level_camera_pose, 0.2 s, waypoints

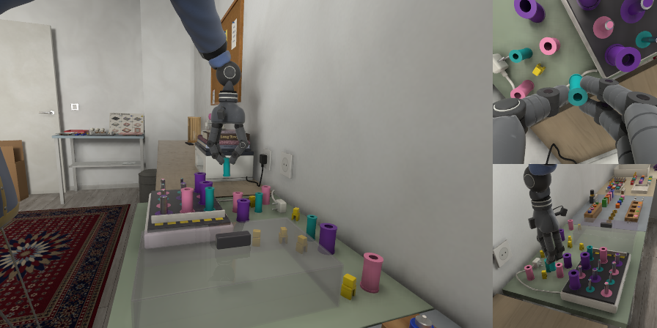R -57 140 847, 1 100 1, -96 1 27, 11, tips 0 -17 176, 15 16 178, -15 16 178. Base. Camera 301, 1 18 98, 100 -4 0
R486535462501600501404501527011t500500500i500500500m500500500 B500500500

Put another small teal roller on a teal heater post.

R474530459500600500405500530000t500514494i500489496m500488496
